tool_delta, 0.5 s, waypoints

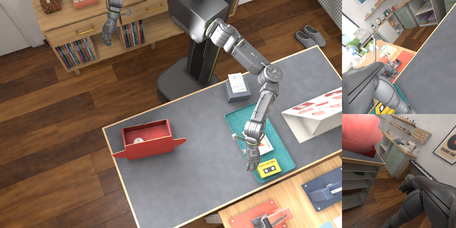R -276 1279 929, 8 97 -22, -50 -15 -85, 79, tips 12 -7 104, 18 84 106, 4 85 106, -10 86 102, -23 85 87. L 394 1323 283, 0 100 1, -18 -1 98, 81, tips 13 8 104, 18 -87 105, 3 -87 105, -11 -87 102, -23 -84 88. Base. Camera 1440, 2 93 36, 100 -3 0

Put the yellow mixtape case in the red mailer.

R500500500500500500501i500501500m499501500r500500500l500500500 L372462536501500481500t500500500i500500501m500500500r500501500l500498499 B500500500
